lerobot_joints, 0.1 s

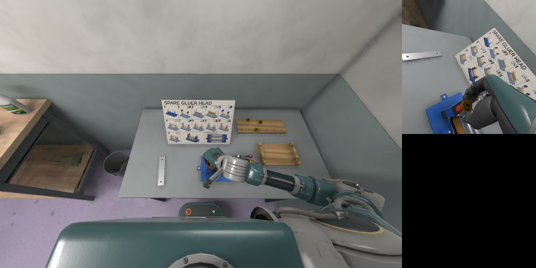R joints 19 51 -69 134 9 -63 47, 320 -46 167, 0 0 -100, 83 56 0, 21, tips 14 27 125, 24 62 126, 6 63 126, -10 41 64, -22 39 58. Torso joints 891. Base. Head 0 60. Camera 119 -5 796, 51 0 -86, 0 -100 0
{"j1.pos": 18.9, "j2.pos": 51.2, "j3.pos": -68.6, "j4.pos": 134.0, "j5.pos": 8.8, "j6.pos": -62.8, "j7.pos": 46.6, "grip.pos": 22, "thumb_x.pos": 14.0, "thumb_y.pos": 27.0, "thumb_z.pos": 124.8, "index_x.pos": 24.1, "index_y.pos": 61.9, "index_z.pos": 125.8, "middle_x.pos": 6.5, "middle_y.pos": 63.4, "middle_z.pos": 125.6, "ring_x.pos": -9.9, "ring_y.pos": 40.9, "ring_z.pos": 64.1, "little_x.pos": -21.7, "little_y.pos": 39.4, "little_z.pos": 58.5, "t1.pos": 890.5, "forward.pos": 0.0, "left.pos": 0.0, "turn_left.pos": 0.0, "pan.pos": -0.1, "tilt.pos": 59.6}

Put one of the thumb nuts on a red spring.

{"j1.pos": 10.3, "j2.pos": 40.6, "j3.pos": -64.0, "j4.pos": 134.4, "j5.pos": -6.9, "j6.pos": -83.7, "j7.pos": 64.7, "grip.pos": 19, "thumb_x.pos": 14.9, "thumb_y.pos": 28.6, "thumb_z.pos": 124.8, "index_x.pos": 24.0, "index_y.pos": 60.6, "index_z.pos": 125.7, "middle_x.pos": 6.5, "middle_y.pos": 62.7, "middle_z.pos": 125.3, "ring_x.pos": -10.0, "ring_y.pos": 40.9, "ring_z.pos": 63.3, "little_x.pos": -21.4, "little_y.pos": 39.5, "little_z.pos": 58.6, "t1.pos": 890.6, "forward.pos": -0.1, "left.pos": -0.3, "turn_left.pos": 0.0, "pan.pos": -0.1, "tilt.pos": 59.6}
